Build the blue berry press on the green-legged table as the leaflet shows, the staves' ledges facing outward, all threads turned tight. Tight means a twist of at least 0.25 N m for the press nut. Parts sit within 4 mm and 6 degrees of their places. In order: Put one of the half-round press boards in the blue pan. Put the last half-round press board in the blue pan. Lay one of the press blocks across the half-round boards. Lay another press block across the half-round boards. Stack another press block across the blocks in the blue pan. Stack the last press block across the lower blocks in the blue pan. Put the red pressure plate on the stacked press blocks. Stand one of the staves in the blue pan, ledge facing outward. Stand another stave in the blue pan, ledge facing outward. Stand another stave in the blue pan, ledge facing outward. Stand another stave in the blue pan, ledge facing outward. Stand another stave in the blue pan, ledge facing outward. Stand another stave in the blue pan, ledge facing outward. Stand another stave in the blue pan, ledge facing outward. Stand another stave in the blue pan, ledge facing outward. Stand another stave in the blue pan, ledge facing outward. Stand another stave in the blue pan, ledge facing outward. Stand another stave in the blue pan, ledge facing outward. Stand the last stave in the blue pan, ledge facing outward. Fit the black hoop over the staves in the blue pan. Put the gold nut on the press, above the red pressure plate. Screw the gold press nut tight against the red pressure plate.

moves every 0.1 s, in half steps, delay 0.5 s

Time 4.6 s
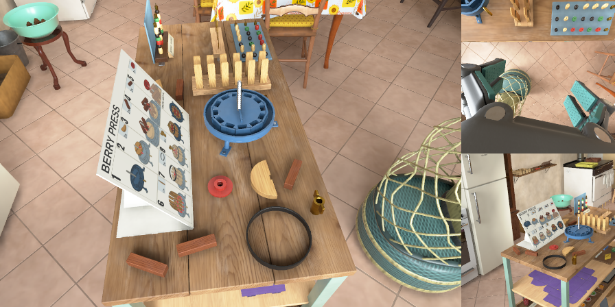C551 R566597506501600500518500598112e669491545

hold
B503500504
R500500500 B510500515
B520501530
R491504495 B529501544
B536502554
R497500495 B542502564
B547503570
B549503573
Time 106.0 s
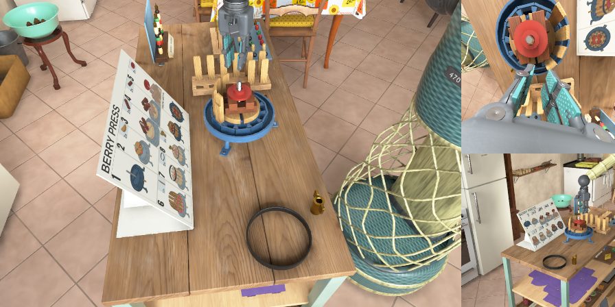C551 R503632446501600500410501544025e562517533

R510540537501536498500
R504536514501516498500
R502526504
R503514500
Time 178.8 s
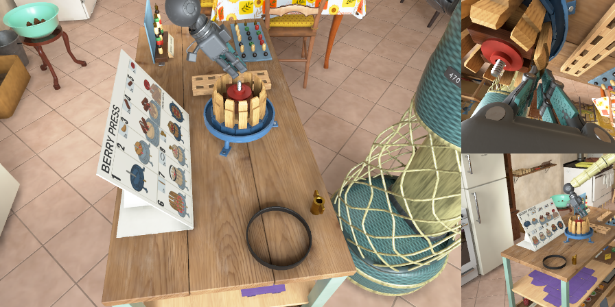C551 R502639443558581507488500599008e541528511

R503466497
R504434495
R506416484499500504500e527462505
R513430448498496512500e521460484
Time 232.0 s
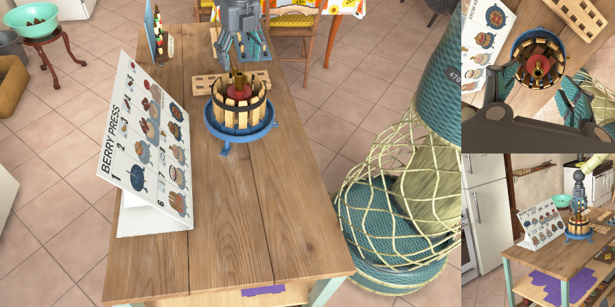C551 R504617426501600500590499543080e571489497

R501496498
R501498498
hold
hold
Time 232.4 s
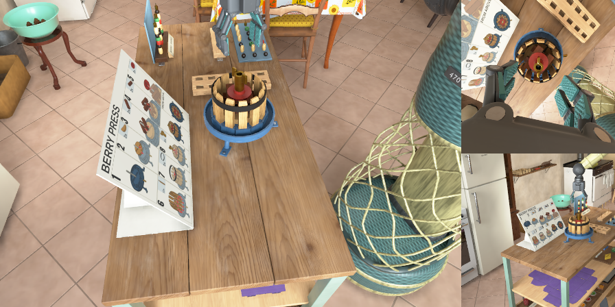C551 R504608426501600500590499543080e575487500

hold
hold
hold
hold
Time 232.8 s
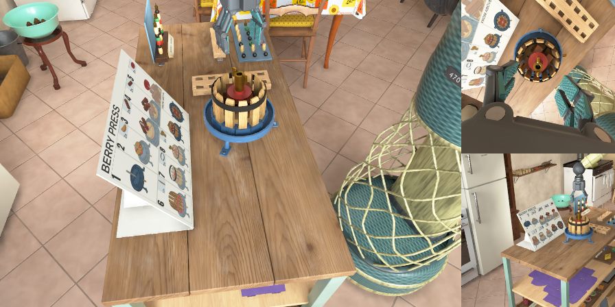C551 R504607426501600500590499543080e575487500

hold
hold
hold
hold
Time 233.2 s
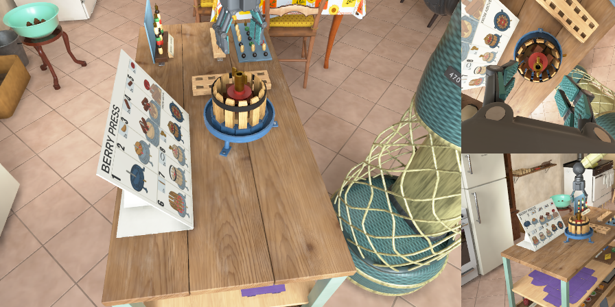C551 R504607426501600500590499543080e575487500

hold
hold
hold
hold
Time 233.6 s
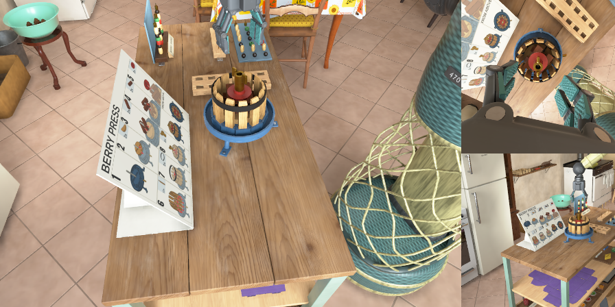C551 R504607426501600500590499543080e575487500

done
